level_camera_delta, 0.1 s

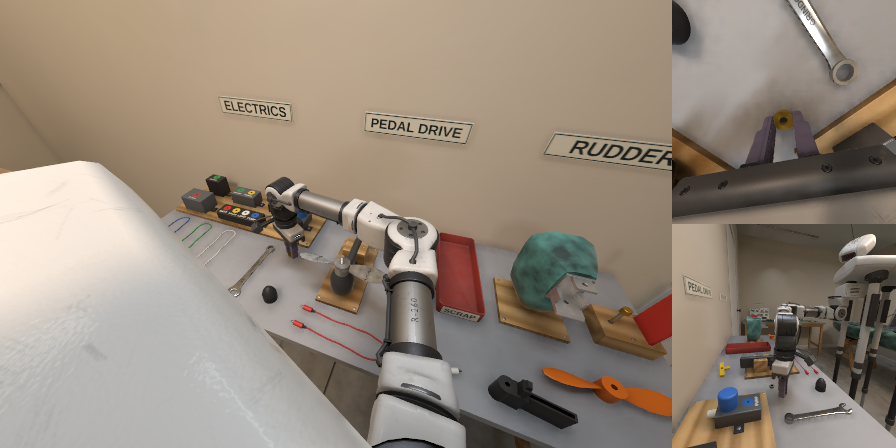R -142 573 544, 1 100 -1, -63 1 78, 23. Base. Camera 603, 0 64 77, 100 0 0

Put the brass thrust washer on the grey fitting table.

R500515500501502500515 B500500500
